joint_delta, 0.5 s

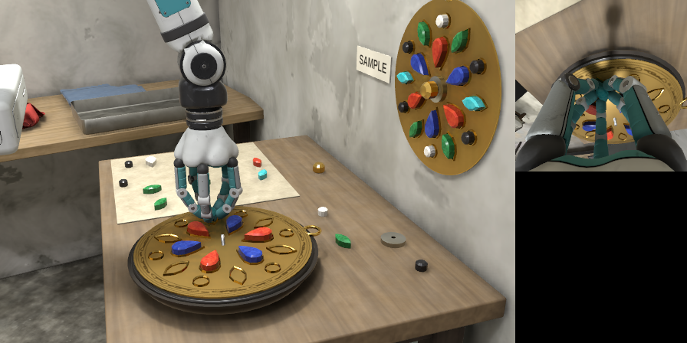R joints 13 31 128 -6 22 69, 444 -100 61, -2 -4 -100, 24 -97 3, 24, tips 0 -20 146, 17 -6 147, 12 15 147, -12 16 147, -13 -4 147. Torso joints 748. Base. Camera 258 -916 470, 30 88 -38, 94 -33 -3

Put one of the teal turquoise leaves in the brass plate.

R499504501492494510502t500499500i501500500m500501500r500501500l499500500 B500500500
